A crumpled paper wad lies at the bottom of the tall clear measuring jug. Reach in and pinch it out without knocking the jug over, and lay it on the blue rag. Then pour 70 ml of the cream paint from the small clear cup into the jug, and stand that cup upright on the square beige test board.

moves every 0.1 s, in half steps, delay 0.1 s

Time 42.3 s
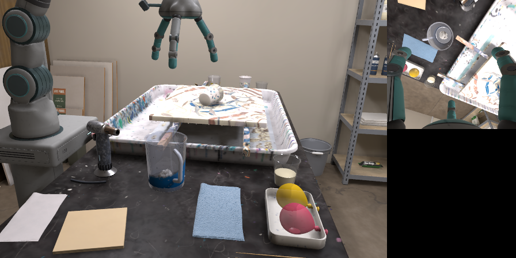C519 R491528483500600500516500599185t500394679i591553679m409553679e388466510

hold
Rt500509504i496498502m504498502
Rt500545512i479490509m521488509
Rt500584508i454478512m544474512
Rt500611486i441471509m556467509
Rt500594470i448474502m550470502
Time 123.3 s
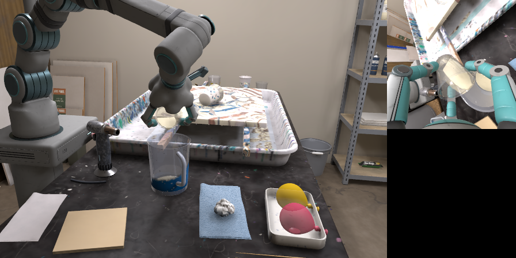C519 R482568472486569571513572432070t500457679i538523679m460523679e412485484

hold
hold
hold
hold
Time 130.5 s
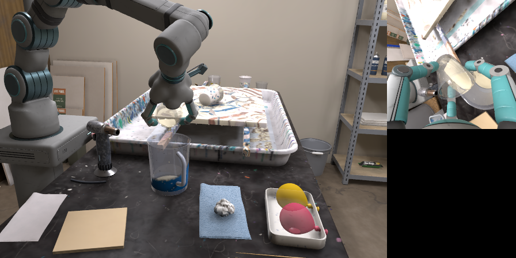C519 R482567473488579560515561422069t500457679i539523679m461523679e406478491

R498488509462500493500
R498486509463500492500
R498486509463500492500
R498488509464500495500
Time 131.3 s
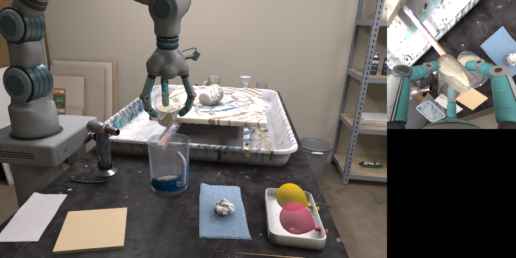C519 R482564475497599516519516403069t500457679i539523679m461523679e389469506

hold
hold
hold
hold
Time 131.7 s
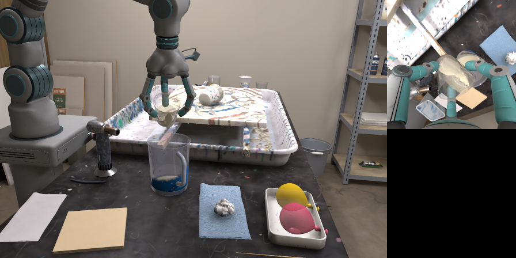C519 R482564475497599516519516403069t500457679i539523679m461523679e389469506

hold
hold
R499494502487500497500
R499490502474500495500
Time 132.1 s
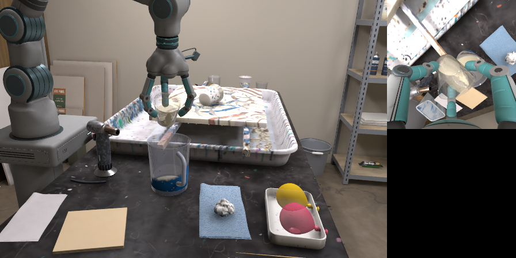C519 R482564475497599515519515403069t500457679i539523679m461523679e387468506

R491492495469498494500m512495497
R480498487466498494500
R470496474465498493500
R464494462465496493500e437486512
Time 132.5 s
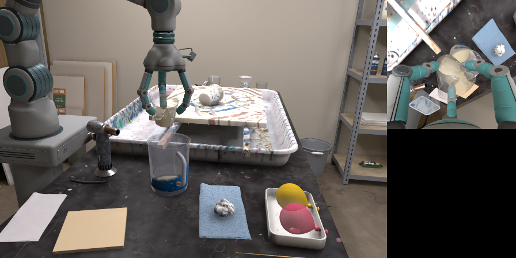C519 R480562473501600494520494402070t500457679i539523679m461523679e380467510

R459496448466494492500
R454502439468494493500
R448510430472494494500
R447518424476494494500
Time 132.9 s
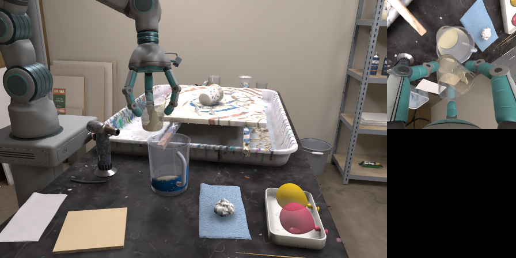C519 R470562459508594467523466409070t500457679i539523679m461524679e364465512

R448530417487494497500
R452542412496494499500
R455554415497494500500
R456564420497494500500
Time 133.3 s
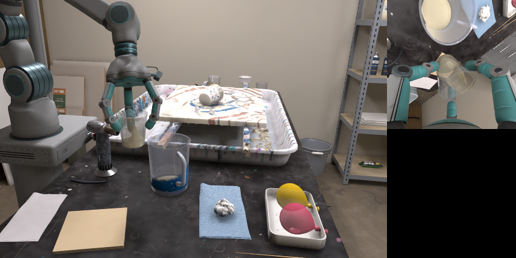C519 R459570440512591460526459413070t500457679i539523679m461524679e361466513

R459572425500496500500
R461574429500496500500
R463570431497494500500
R463562433497492500500i488495496m511493496
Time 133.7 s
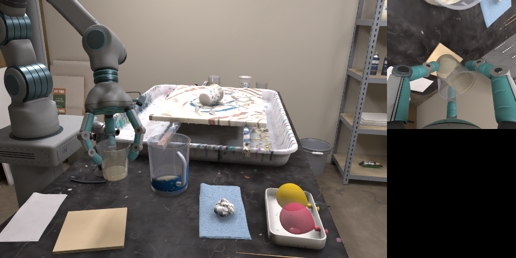C519 R450585424514591461530459414070t500457679i539523679m461524679e369467509

R466558439
R472554448
R480548464
R487536475
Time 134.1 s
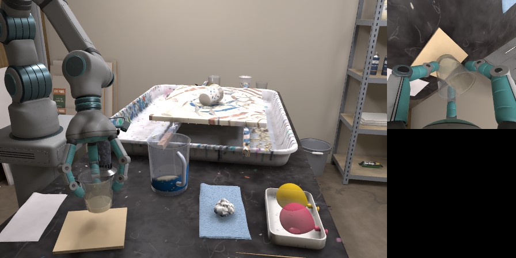C519 R444598412515591461532458415069t500457679i538523679m460523678e376469502

R493520487i489494497m512495497
hold
hold
hold
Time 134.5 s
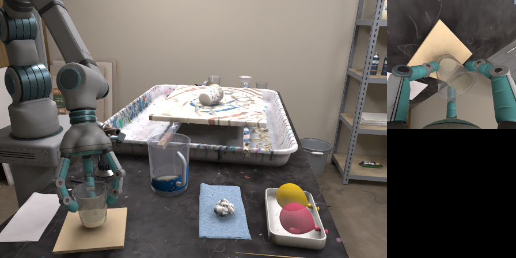C519 R442602410515591461532458415069t500457679i538523679m460523679e377470501

hold
hold
hold
hold
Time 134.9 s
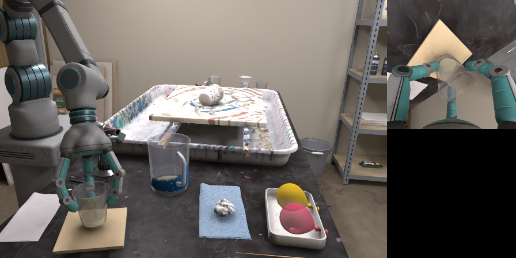C519 R442602410515591461532458415070t500457679i539523679m460523679e377470501

hold
hold
R501500498
R500508500
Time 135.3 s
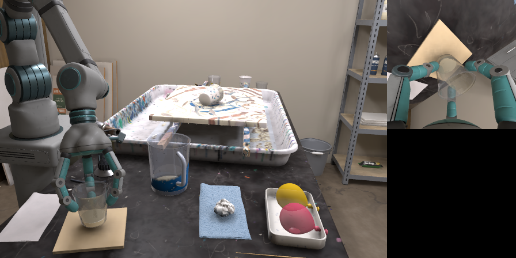C519 R442602410515591461532458415070t500457679i539523679m460523679e377470501

R500518500
R500518500
R500514500
R500510500
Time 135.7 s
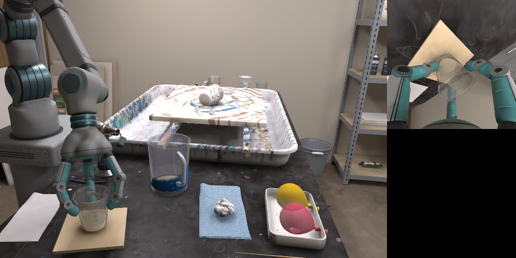C519 R443605410515591461532458415070t500457679i539523679m460523679e378471500

R500508500
hold
hold
hold
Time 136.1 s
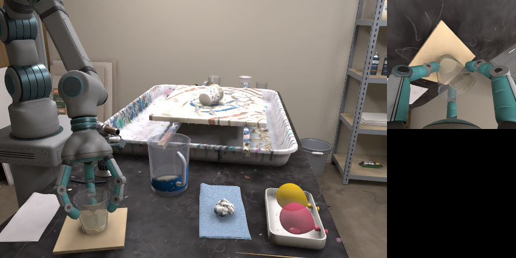C519 R443606409515591460532458415069t500458678i538524679m461524679e379472499

hold
Rt500506498i491494497m510495497
Rt500503499i496497499m504498499
Rt500499500i501500500m499500500
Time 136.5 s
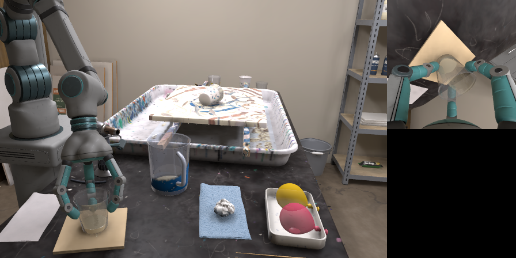C519 R443606409515591460532458415070t500458678i539523679m461524679e379472499

Rt500497500i502502500m498501500
Rt500495500i504502500m496502500
Rt500484500i512507500m487507500
Rt500482500i515507500m485508500
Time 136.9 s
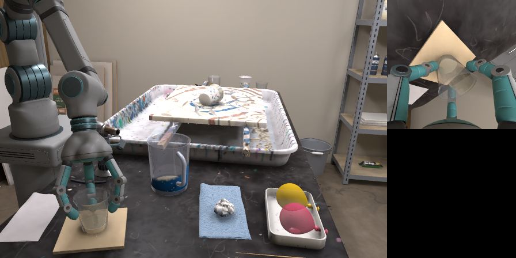C519 R443606410515591461532458415075t500455678i541525679m458525679e379472499

Ri511506500m489505500
Ri506502500
Rm499500500
hold
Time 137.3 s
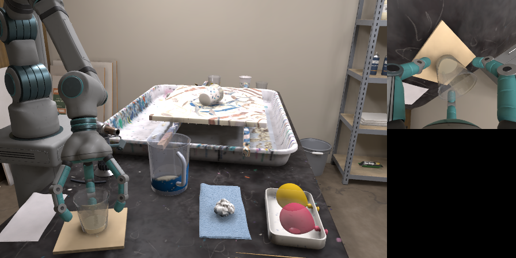C519 R443606410515591461532458415107t500437678i554532679m445532679e379472499

R498486503
R495468509
R494446518
R492430524t500496500i503502500m497502500
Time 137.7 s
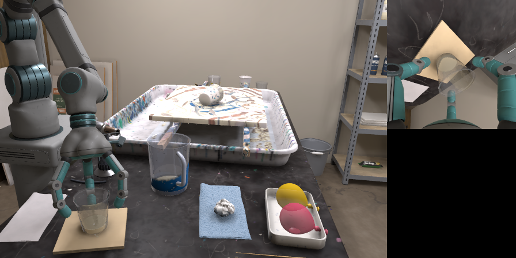C519 R442602411515591460532458415107t500437678i555531679m445532679e374469503

R491418528t500495500i504503500m496503500
R489414534t500497500i503502500m497502500
R487412536t500493500i507504500m493504500
R486414535t500497500i503502500m497502500
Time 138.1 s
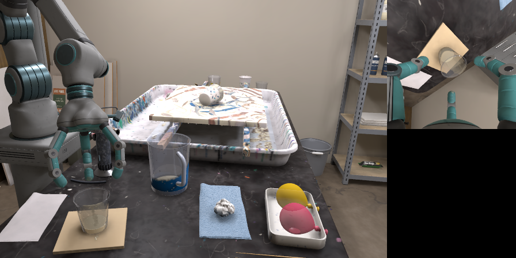C519 R439584418515590460532457416115t500433678i558534679m442534679e361466514

R488426529502500501500t500490500i509505500m491505500
R493444522
R496470512
hold
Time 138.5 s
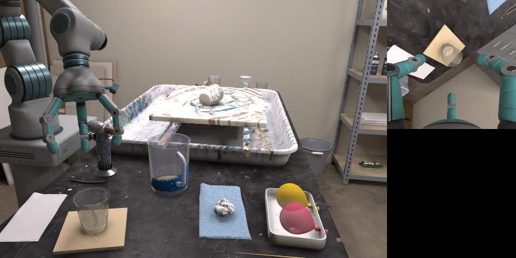C519 R437569424515590460532457415135t500423679i567539679m433539679e352466519

R500500500
hold
hold
hold
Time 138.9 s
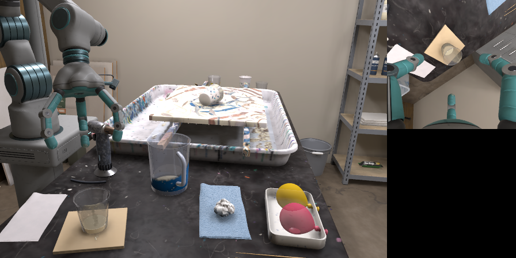C519 R437569424515591461532458415137t500422678i568539679m432539679e353466519

hold
hold
hold
hold
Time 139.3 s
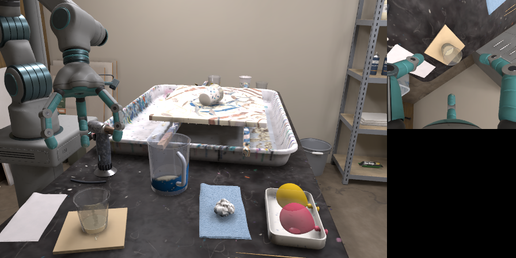C519 R437569424515591461532458415137t500422678i568539679m432539679e353466519

hold
hold
hold
hold
